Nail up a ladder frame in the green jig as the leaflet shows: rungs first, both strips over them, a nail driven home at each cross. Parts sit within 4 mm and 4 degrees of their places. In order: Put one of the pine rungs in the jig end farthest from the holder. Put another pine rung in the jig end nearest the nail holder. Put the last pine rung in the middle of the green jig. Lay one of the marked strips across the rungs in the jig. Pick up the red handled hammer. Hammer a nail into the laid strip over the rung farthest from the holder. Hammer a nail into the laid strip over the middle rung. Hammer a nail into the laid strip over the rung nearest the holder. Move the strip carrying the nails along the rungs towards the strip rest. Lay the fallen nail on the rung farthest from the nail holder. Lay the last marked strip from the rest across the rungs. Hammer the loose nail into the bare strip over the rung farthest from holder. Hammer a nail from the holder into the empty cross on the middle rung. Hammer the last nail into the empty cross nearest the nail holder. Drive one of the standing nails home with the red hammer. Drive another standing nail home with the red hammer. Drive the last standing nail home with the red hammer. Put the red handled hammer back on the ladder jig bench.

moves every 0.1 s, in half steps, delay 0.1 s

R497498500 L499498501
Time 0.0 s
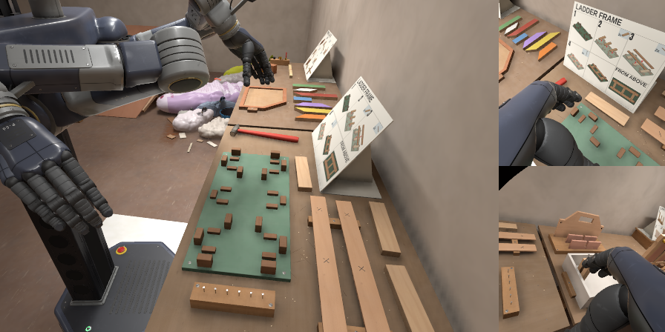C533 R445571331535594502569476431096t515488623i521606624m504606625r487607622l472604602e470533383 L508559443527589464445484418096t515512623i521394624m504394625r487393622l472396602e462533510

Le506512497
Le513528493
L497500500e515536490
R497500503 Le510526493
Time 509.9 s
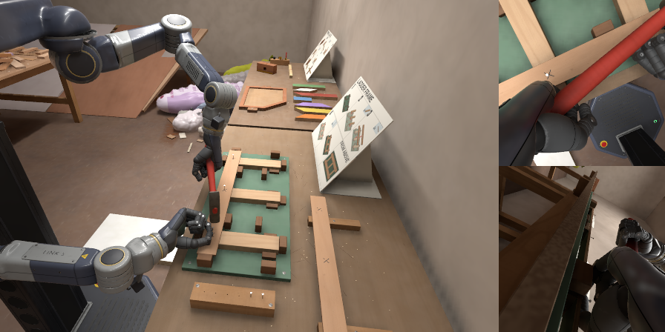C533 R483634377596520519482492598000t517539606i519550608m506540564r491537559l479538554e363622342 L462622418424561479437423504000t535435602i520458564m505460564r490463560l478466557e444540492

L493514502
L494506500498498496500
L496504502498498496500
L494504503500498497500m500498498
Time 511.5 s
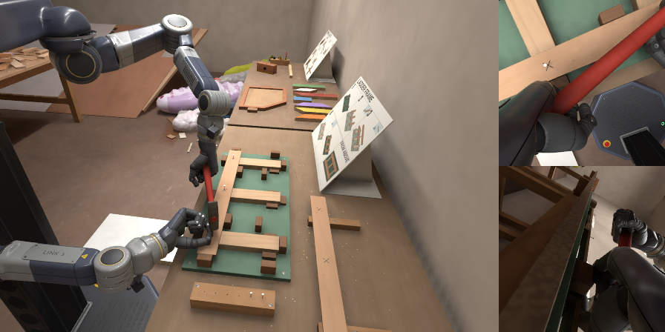C533 R483634377596520519482492598000t517539607i519550609m506540564r491537559l479538554e363622342 L459625419425563479436423499000t535435602i521458564m505460564r490463560l478466557e444540492

L510464496487506499500
L510466496487506499500
L506482497
hold
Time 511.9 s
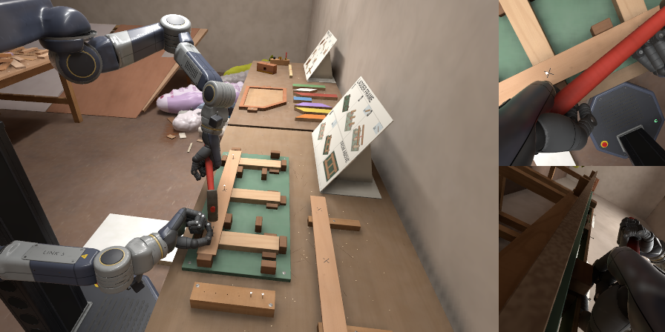C533 R483634377596520519482492598000t517539607i519550609m506540564r491537559l479538554e363622342 L462619418424561479436423507000t535435602i521458564m505460564r490463560l478466557e443540494

hold
L499510504500498497500e499498501
L502524510503494497500i500499497
L505528513504492496500
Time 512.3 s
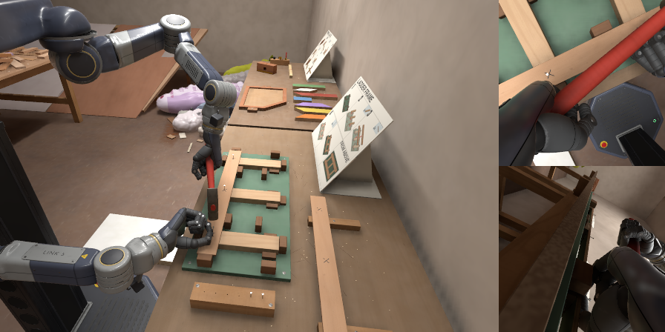C533 R483633377596520519482492598000t517539607i519550609m506540564r491537559l479538554e363622342 L462620419424561479436423506000t535435602i521458564m505460564r490463560l478466557e443540493

L504524510503492497500
L502520504500496497500
L500516500
L499512499
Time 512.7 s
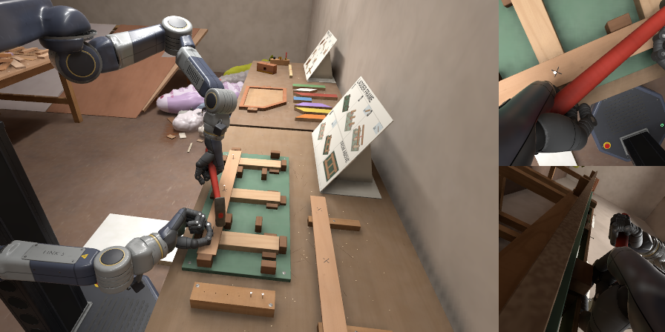C533 R483634377596520519482492598000t517539607i519550609m506540564r491537559l479538554e363622342 L463626421425563478436423499000t535435602i521458564m505460564r490463560l478466557e444542493

L496506499
hold
hold
L497498497
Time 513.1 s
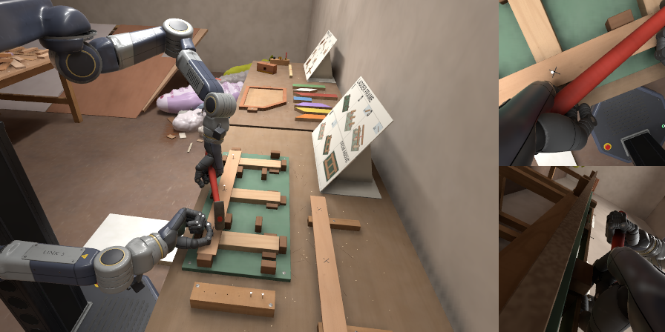C533 R483634377596520519482492598000t517539607i519550609m506540564r491537559l479538554e363622342 L463628421425563478436423500000t535435602i521458564m505460564r490463560l478466557e444543493

L494498497
L491496497m500500498r499494491
L493496499i499499496
hold
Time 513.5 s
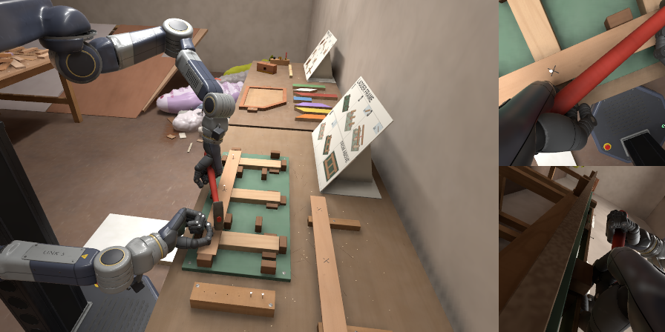C533 R483634377596520519482492598000t517539607i519550608m506540564r491537559l479538554e363622342 L462628421425563478436423499000t535435602i521458564m505460564r490463560l478466557e444543493

hold
Lr499493492
Li500499497
Lm500499498
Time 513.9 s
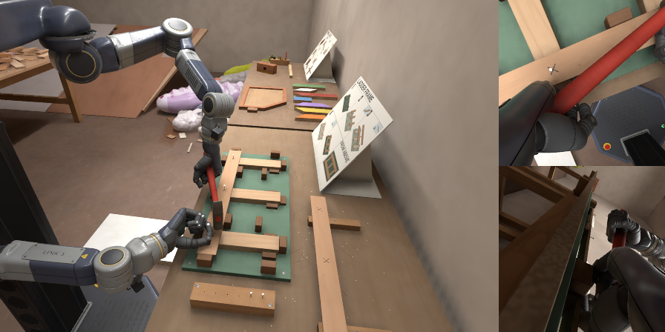C533 R483634377596520519482492598000t517539607i519550608m506540564r491537559l479538554e363622342 L461628421425563477436423499000t535435602i520458564m505460564r490463560l478466557e444543493

hold
Li501499496
L501498501
L502498507
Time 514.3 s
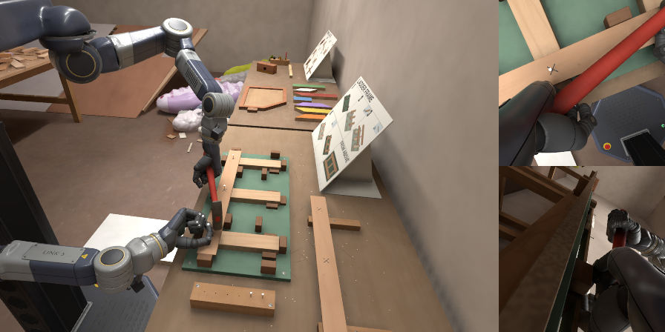C533 R483634377596520519482492598000t517539607i519551609m506540564r491537559l479538554e363622342 L461628421425563478436423499000t535435602i520458564m505460564r490463560l478466557e444543493

L499496516i500499497e488492510
L492496520e482492516
L486496514498500496500
L483496503
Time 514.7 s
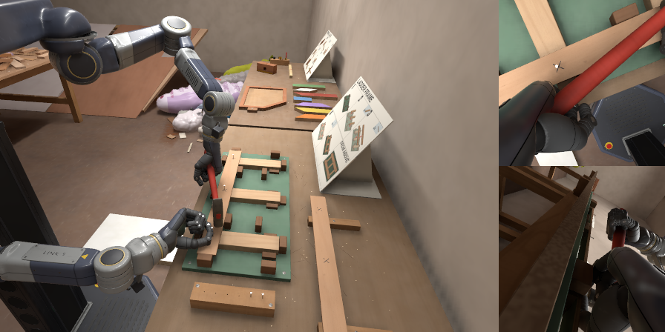C533 R483634377596520519482492598000t517539607i519551609m506540564r491537559l479538554e363622342 L461628424425563478436423499000t535435602i521458564m505460564r490463560l478466557e442542495

L487496499
L493496496
L497496494m500498498
L498496493
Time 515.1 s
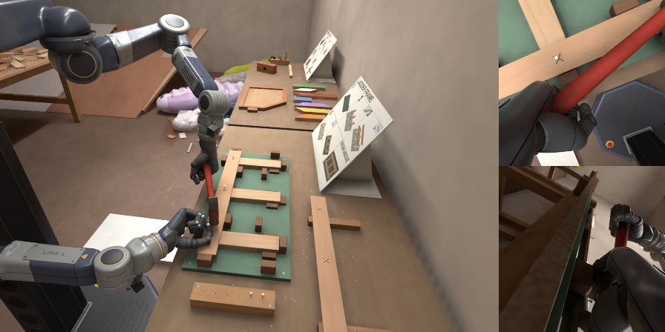C533 R483634377596520519482492598000t517539607i519551609m506540564r491537559l479538554e363622342 L459628424426563478435424499000t535435602i521458564m505460564r490463560l478466557e441541495

L500496492i500498497r500493493
L498498493
L498498493
L497498494
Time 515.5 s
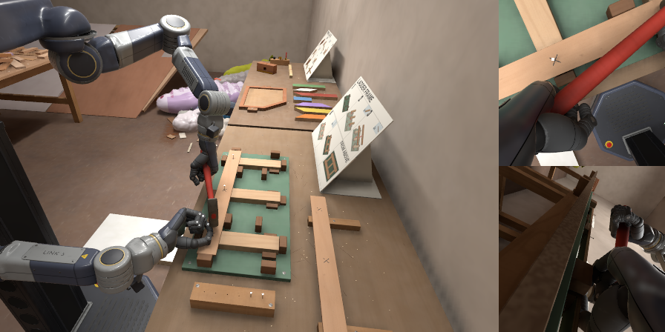C533 R483634377596520519482492598000t517539607i519551609m506540564r491537559l479538554e363622342 L459628423426563478435424499000t535435602i521458564m505459564r490463560l478466557e442541495

hold
hold
L499496499m500499498r499493492
hold
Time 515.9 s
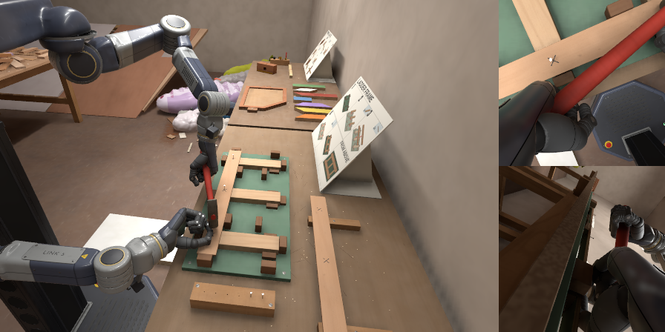C533 R483634377596520519482492598000t517539607i519551609m506540564r491537559l479538554e363622342 L459628422426563478435424499000t535435602i521458564m505459564r490463560l478466557e442541495

hold
Li500499496
hold
L500498500
L500496503
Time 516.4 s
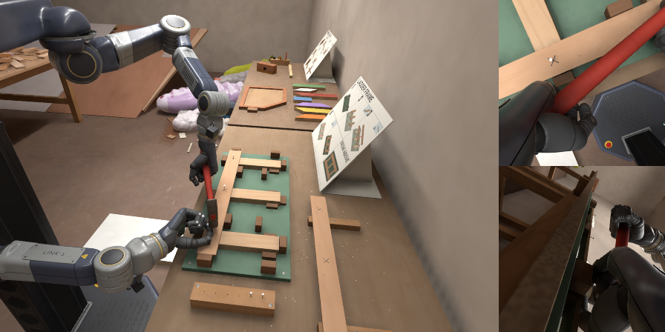C533 R483634377596520519482492598000t517540607i519550609m506540564r491537559l479538554e363622342 L459628422426563478435424499000t535435602i521458564m505459564r490463560l478466557e442541495

L502490504
L503480503
L504464501
L504452498
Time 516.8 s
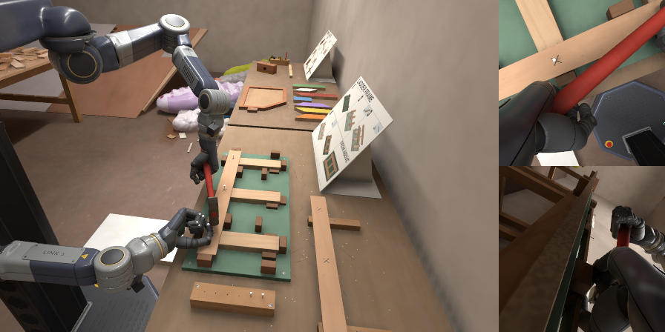C533 R483634377596520519482492598000t517540607i519550609m506540564r491537559l479538554e363622342 L459626423426563478435424499000t535435602i521458564m505459564r490463560l478466557e441540495

L507450493491504497500e490480504
L512450487486510497500
L519444483480516498500
L521438481477518498500
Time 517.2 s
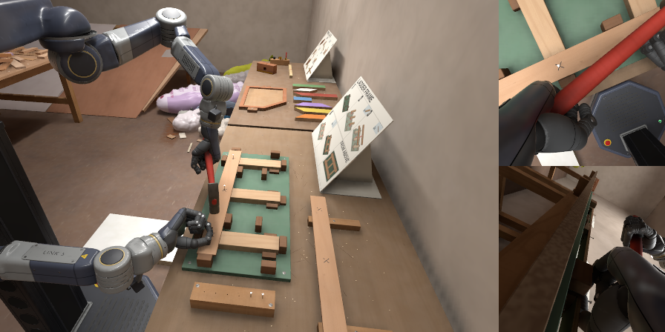C533 R483634377596520519482492598000t517540607i519550609m506540564r491537559l479538554e363622342 L461616422425563479435424504000t535435602i521458564m505459564r490463560l478466557e440536495

L517448483480514498500m500500497
L511464488486510497500
L504480493
hold
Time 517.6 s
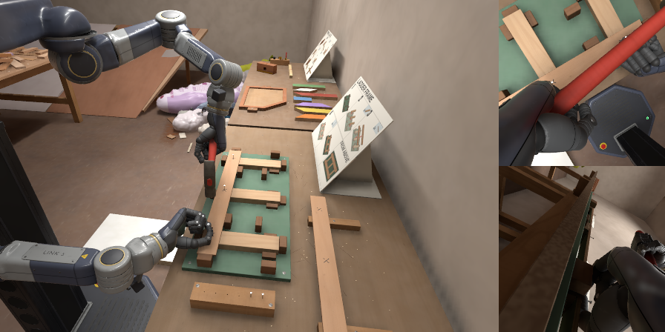C533 R483634377596520519482492598000t517540607i519550609m506540564r491537559l479538554e363622342 L465605419423561480436426520000t535435602i521458563m505460564r490463560l478466557e440537495

L499498499496500499500
Lm500499498
Rt500501499i500498498m501503510r500503507l500502505 Li501499497
Rt501503498i501497497m501503508r500503505l500502504
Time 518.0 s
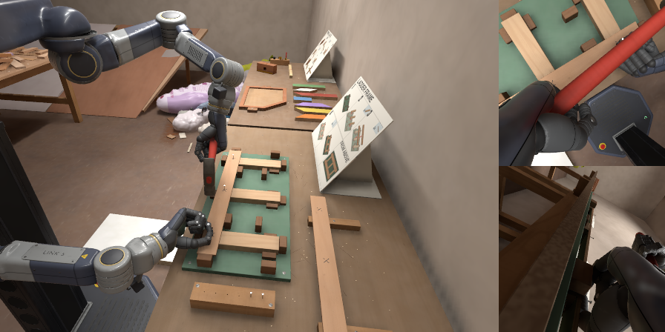C533 R483634377596520519482492598000t517540607i519550609m506540564r491537559l479538554e363622342 L465605418423560480437426521000t535435602i521458563m505460564r490463560l478466557e440537495

Rm500503504r499503502l500502501
Rm500501499r499501498l500501498 Lm500498499
Rm500501498 Li500499497
Rm500500498r500500498l501500498 Lr499493492
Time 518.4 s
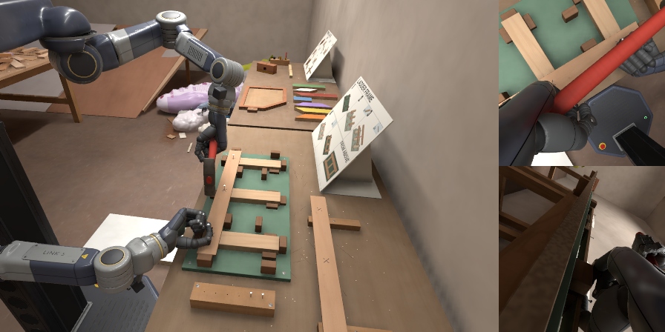C533 R483634377596520519482492598000t517540606i520550608m506543571r490541563l478540557e363622342 L465605418423560480437425521000t535435602i521458564m505460564r490463560l478466557e440537495

hold
Li500499497
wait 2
L498496496494500500500m500499498
L500496494492502503500i499499497e500508503
hold
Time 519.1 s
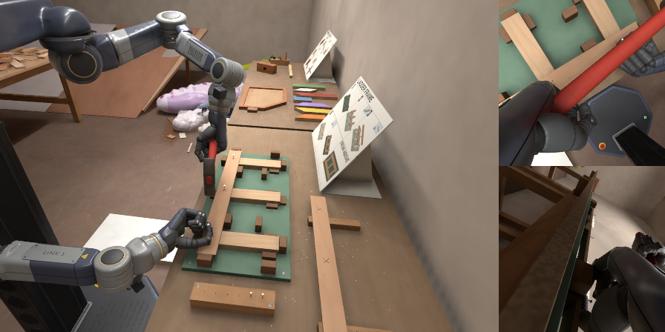C533 R483634377596520519482492598000t517540606i520550608m506543569r490541561l479540555e363622342 L465605418422560480437425521000t535435602i521458564m505460564r490463560l478466557e441538495

hold
hold
hold
L466594504525478497500i500499497e510502490
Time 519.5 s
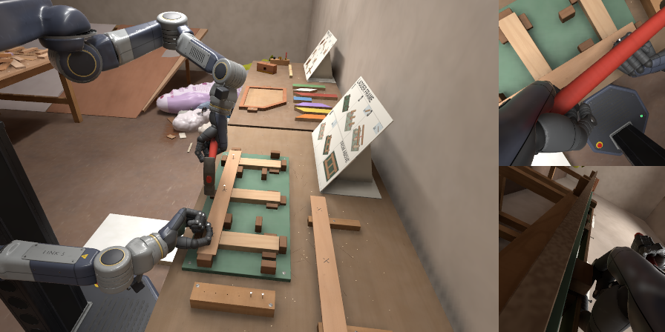C533 R483634377596520519482492598000t518540606i520550608m506543569r490541561l479540555e363622342 L465604418421558479438424523000t535435602i520458564m505460564r490463560l478466557e441538495

L432692510555456497500m500499497e537514464
L437666511547464498500i501498497e542522459
L503486497493502496500e490496510
L556336493453534500500r499493493e456482543
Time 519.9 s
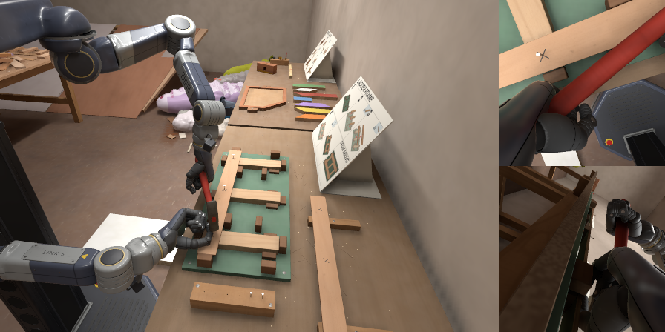C533 R483634377596520519482492598000t518540606i520551608m506543569r490541561l479540555e363622342 L456632419426564479436423490000t535436602i520458563m505460563r490464559l478466558e447540489

L559324490450538500500m500499498e469484526
L527406492472522498500r499493492e488494510
L504474496490506499500e497502503
Rm500500499 Le497508506
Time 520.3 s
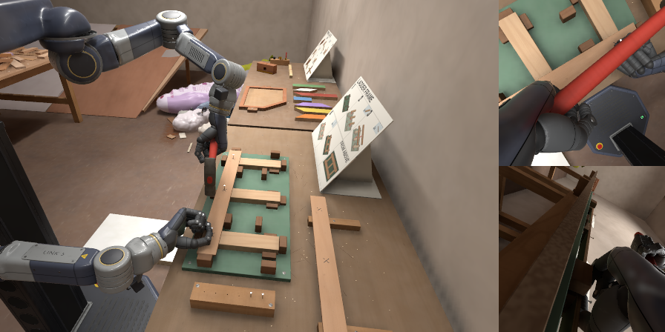C533 R483633377596520519482492598000t518540606i520551608m506543569r490541561l479540555e363622342 L465605418422558479438425522000t535435602i521458564m505460564r490463560l478466557e441537495

Li500499497
hold
L499496499m500499499
hold
R499500499501500499500
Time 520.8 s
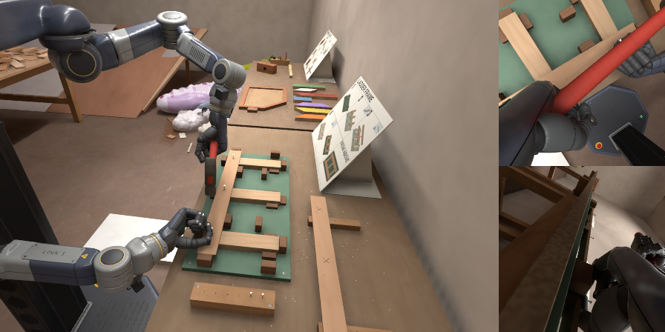C533 R483633377596520519482492598000t518540606i520551608m506543568r490541561l479540555e363621342 L466605418421558479438424522000t535435602i521458564m505460564r490463560l478466557e441538495

R497500500501500496500
R497502500501500493500
R499502499501500493500
hold
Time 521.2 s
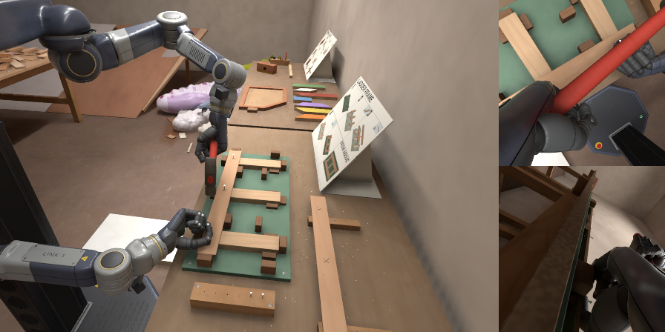C533 R483634377597516519482492598000t517540606i520551608m506543568r490541561l479540555e363621342 L466605418421558479438424522000t535435602i521458564m505460564r490463560l478466557e441538495

hold
Rr500501499l500500499
Rt501504498i501496498m500501499 Li500500496
Rr500501499 Lm500499498
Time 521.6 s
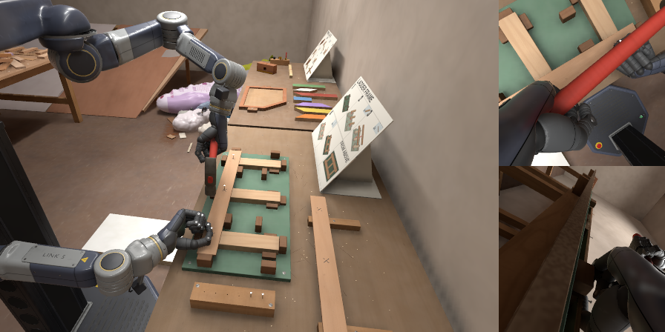C533 R483633377597515519482492598000t517540606i520551608m506544568r490541560l479540555e363621342 L466605418421558479438424522000t535435602i521458564m505460564r490463560l478466557e441538495

Ri500496498m500500499r500501499l500501499 Lr500493493
hold
hold
L503490500501504496500
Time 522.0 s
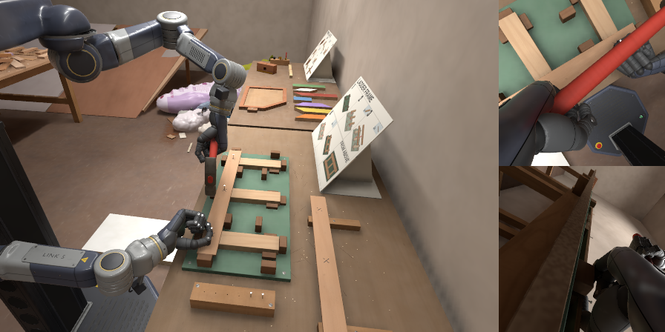C533 R483634377597515519482492598000t517540606i519551608m506544567r490542559l478541554e363621342 L466605418421558479438424522000t535435602i521458564m505460564r491463560l478466557e441538495

L509482503504508493500
L509480503505508491500
L507484501504506493500r499493492
hold
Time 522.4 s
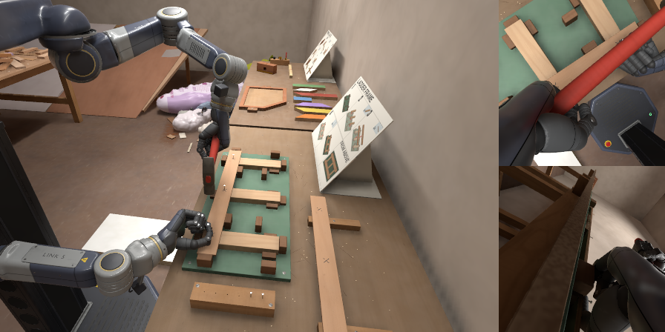C533 R483634377597515519482492598000t517540606i519551608m506544567r490542559l478541554e363621342 L467602419423562486437426521000t535435602i521458564m505460564r491463560l478466557e442535493

L500496500
hold
hold
Li499499497
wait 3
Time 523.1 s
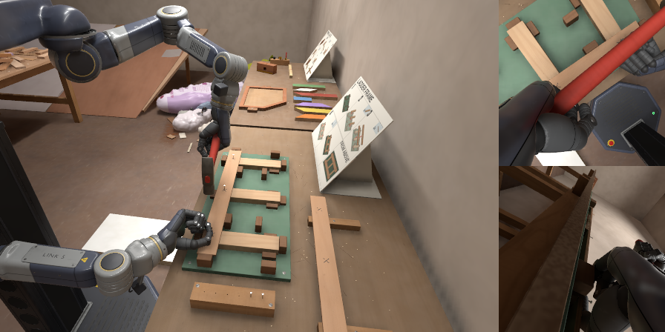C533 R483634377597515519482492598000t517540606i519551608m506544567r490542559l478541554e363621342 L468602419423562487436426521000t535435602i520458564m505460564r490463560l478466557e443534492

hold
Li500499497m500499497
hold
Li501500496r499493492
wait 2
L497500497492500500500
L497502494489500503500
L498500496490500502500
Lm500499498
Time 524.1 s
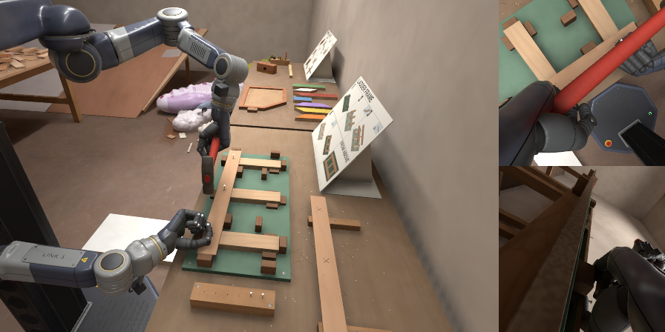C533 R483634377597515519482492598000t517540606i519551608m506544567r490542559l478541554e363621342 L467602418422561485438425523000t535435602i521458564m505460564r490463560l478466557e443535493

hold
hold
L459596502520474500500i500499497m500498498e501506499
L420696506544448500500e519522483
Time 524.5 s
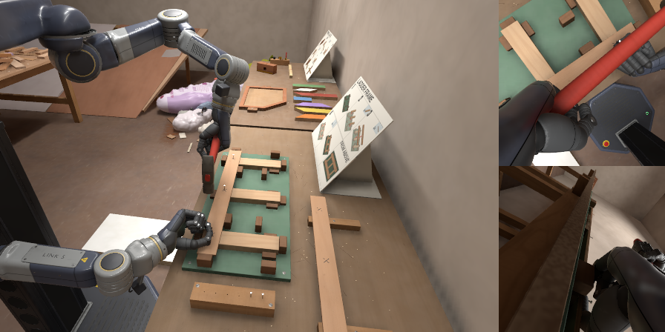C533 R483634377597515519482492598000t517540606i519551608m506544567r490542559l478541554e363621342 L467605418422561484437425520000t535435602i521458563m505460564r490463560l478466557e443536493

L428656506534460499500e521526484
L507470498490506496500e488496513
L569328497462544497500r499493493e472470523
L568332493460544495500e485478510
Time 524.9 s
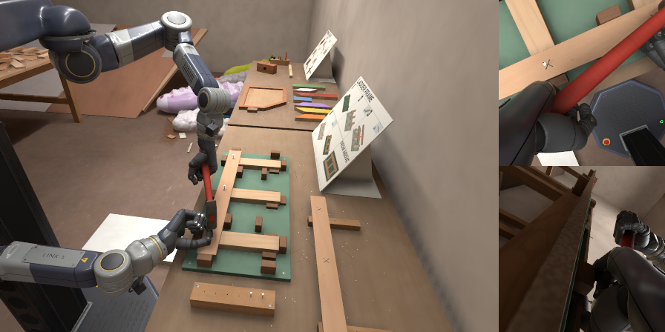C533 R483634377597515519482492598000t517540606i519551608m506544567r490542559l478541554e363622342 L461619419424562480436423504000t535435602i521458564m505459564r490463560l478466557e444538492

L527418495477522498500
Li499499497
L499494499m500499498
hold
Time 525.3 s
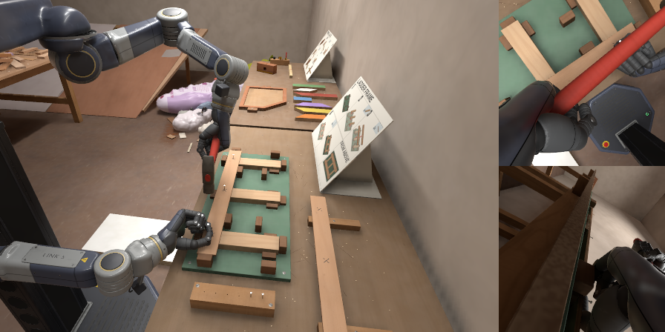C533 R483634377597515519482492598000t517540606i519551608m506544567r490542559l478541554e363622342 L467602418422560484438425523000t535435602i520458564m505459564r490463560l478466557e442535493

Li500499497m500500498
L501492499496502499500
L503486500494504497500
L503488500
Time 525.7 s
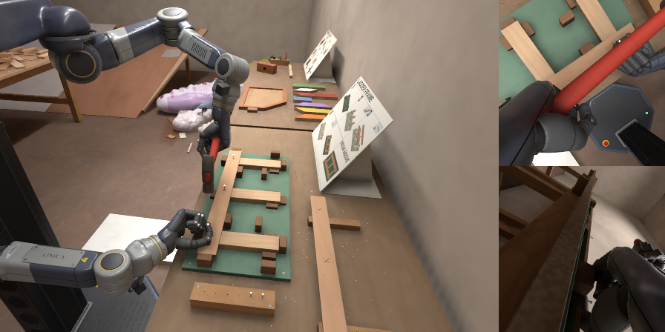C533 R483634377597515519482492598000t517540606i519551608m506544567r490542559l478541554e363622342 L468601418421560485438425524000t535435602i520458564m505459564r490463560l478466557e443535493

hold
L499496499m500500497
Li501499497
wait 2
L459600502521474498500e501512501
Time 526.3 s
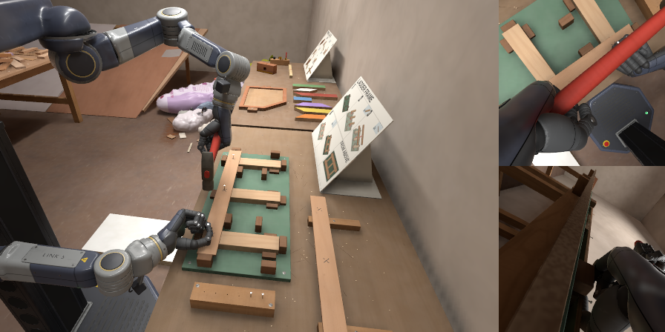C533 R483634377597515519482492598000t517540606i519551608m506544567r490542559l478541554e363622342 L468600418421560485438425525000t535435602i521458564m505460564r490463560l478466557e443535493

L418704505545448499500e521526484
L432646504530464501500i500499497e518524487
L514450497486512497500e486490512
L574318498459544497500m500498499e472472523
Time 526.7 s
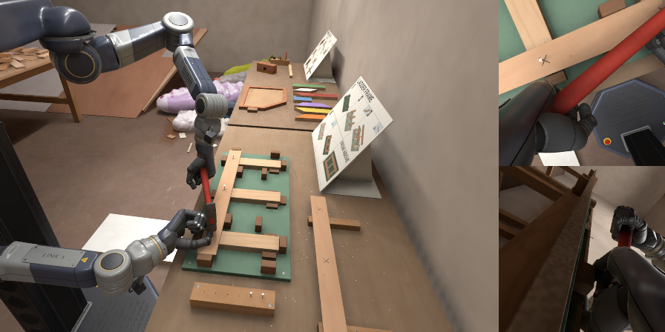C533 R483634377597515519482492598000t517540606i519551608m506544567r490542559l478541554e363622342 L458626419425562480437423497000t535435602i521458563m505460563r490463560l478466557e446539490

L562340493462540494500e485480510
L521432498482518496500i499499497e493500507
Lr500493492e497508506
hold
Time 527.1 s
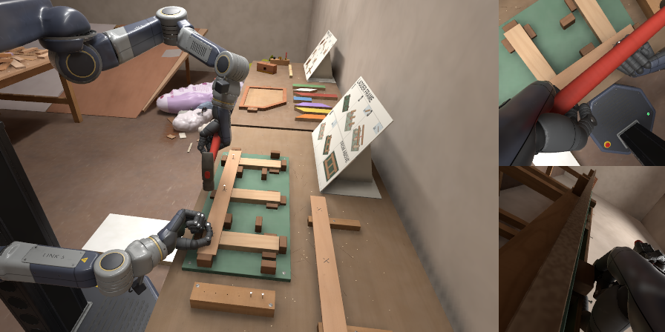C533 R483634377597515519482492598000t517540606i519551608m506544567r490542559l478541554e363622342 L468601419422561485438426524000t535435602i520458564m505460564r490463560l478466557e442534493

hold
hold
L458600498520474500500e503512500
L417704501542448502500e524528481
L432644502528464502500m500498499
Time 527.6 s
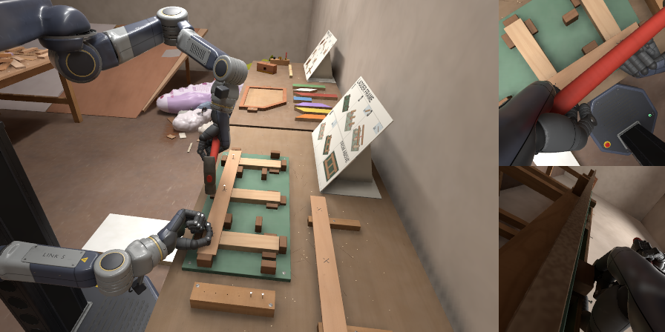C533 R483634377597515519482492598000t517540606i519551608m506544567r490542559l478541554e363621342 L465610418423562483436424514000t535435602i520458563m505460564r491463560l478466557e443535492

L516450498486512497500i500499497r499493492
L572318500460546495500i501498497e472474523
L564340494462540494500e485478510
L523432497480518498500m500499498
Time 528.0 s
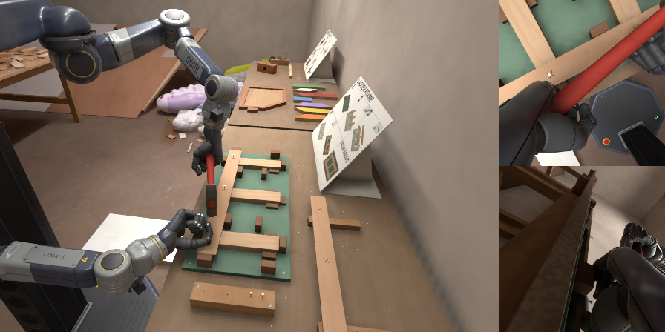C533 R483634377597515519482492598000t517540606i519551608m506544567r490542559l478541554e363622342 L465609419422561483437424515000t535435602i520458564m505459564r490463560l478466557e443535492

hold
hold
L493506499497496500500
L490514499497494500500
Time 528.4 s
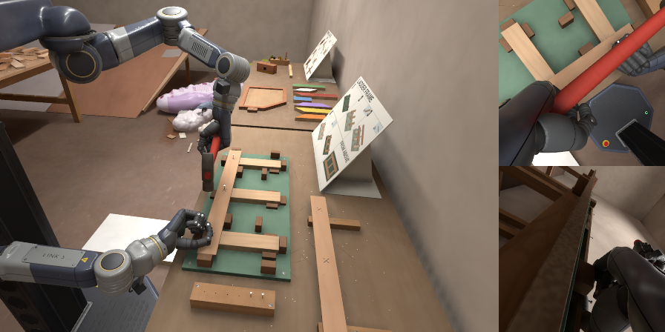C533 R483634377597515519482492598000t517540606i519551608m506544567r490542559l478541554e363622342 L468601418421560485439425525000t535435602i521458564m505459564r490463560l478466557e443534493

L490516499496494499500
L493512499496494499500
L496506499m500499497
hold
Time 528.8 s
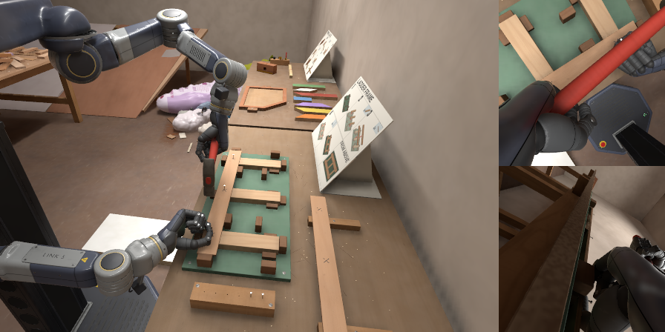C533 R483634377597515519482492598000t517540606i519551608m506544567r490542559l478541554e363622342 L466605418421559481438424522000t535435602i521458564m505459564r490463560l478466557e442536494

hold
hold
L462594505524478498500i500499497m500499498r499493493e508500491
L425690509551454499500e535514467
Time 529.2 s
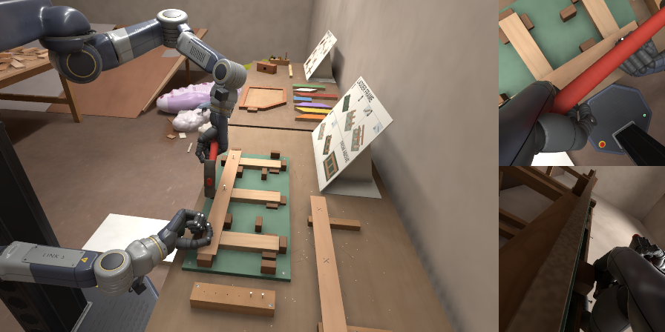C533 R483634377597515519482492598000t517540606i519551608m506544567r490542559l478541554e363622342 L465607418422560480437424518000t535435602i521458563m505460564r490463560l478466557e442536494

L429664507544462498500e540522461
R499500499 L499490499496502496500e492496509
L558344497458536498500e456480543
L566324494453542497500e467480529
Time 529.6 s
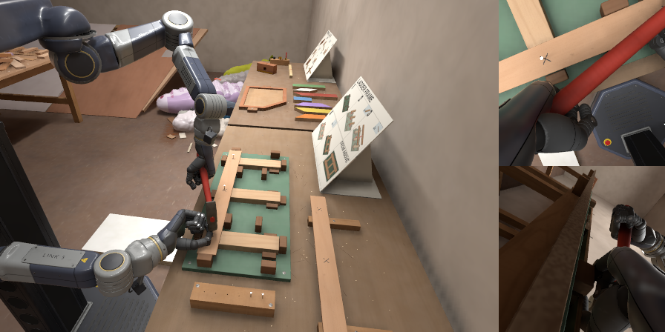C533 R483634377597515520481492598000t517540606i519551608m506544567r490542559l478541554e363622342 L459623419425563479436423499000t535435602i521458564m505459564r490463560l478466557e445538491

L532400495472524498500r499493492
L506470497
L499494499496502499500
hold
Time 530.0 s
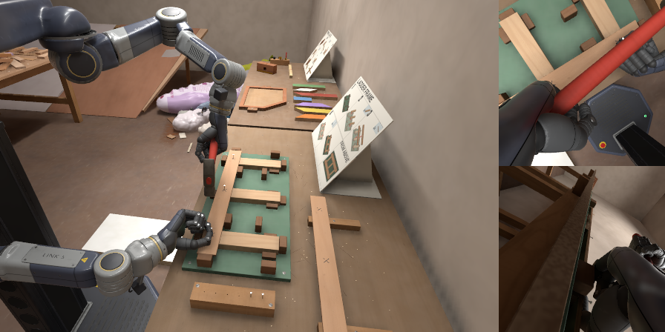C533 R483634377597515519482492598000t517540606i519551608m506544567r490542559l478541554e363622342 L466605418422559481438425521000t535435602i521458564m505459564r490463560l478466557e441535494

hold
L498496496
L500496494496500502500m500500498
L501494493494498503500
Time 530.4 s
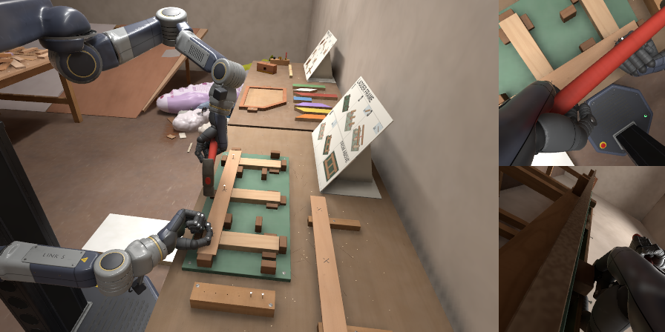C533 R483634377597515519482492598000t517540606i519551608m506544567r490542559l478541554e363622342 L466605418422559481438425522000t535435602i521458564m505459564r490463560l478466557e441535494

L501496493
hold
hold
hold
L463594507524478498500e506506497
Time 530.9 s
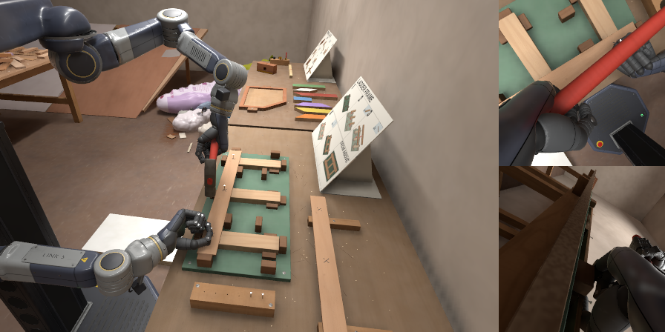C533 R483634377597515519482492598000t517540606i519551608m506544567r490542559l478541554e363622342 L466605417421558480439424522000t535435602i521458564m505460564r490463560l478466557e442536493

L428690514552458497500i499499497e533512468
L431664514545466496500m500499498
Rt501503498i500497498 L499490499494502494500i500499497
Ri501497498m500500501r500499501l501499501 L556342490456534497500r499493493e457482542
